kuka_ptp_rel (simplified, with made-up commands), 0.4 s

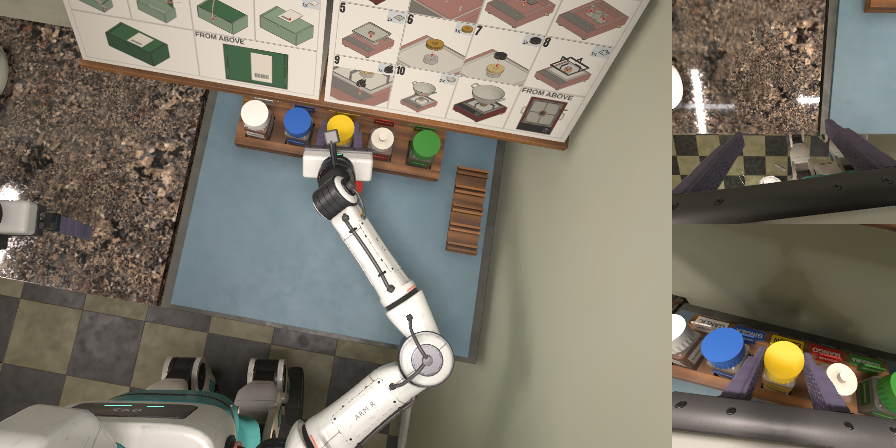R joints 99 54 -99 89 63 -53 48, 691 -336 130, 72 -3 -69, -4 -100 1, 57. L joints 116 34 -80 88 -68 114 -120, 439 175 279, 0 0 -100, 0 -100 0, 128. Torso joints 373. Base. Camera 332 -328 1158, 15 0 -99, 2 -100 1

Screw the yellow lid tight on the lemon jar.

R: PTP_REL {A1 0.58, A2 -15.32, A3 -1.95, A4 -7.73, A5 -9.22, A6 -23.10, A7 32.79}
R: GRIP(47.1)
L: PTP_REL {A1 0.17, A2 -0.17, A3 0.00, A4 -0.34, A5 0.07, A6 0.17, A7 -0.10}
SET_torso({t1 -1.8})
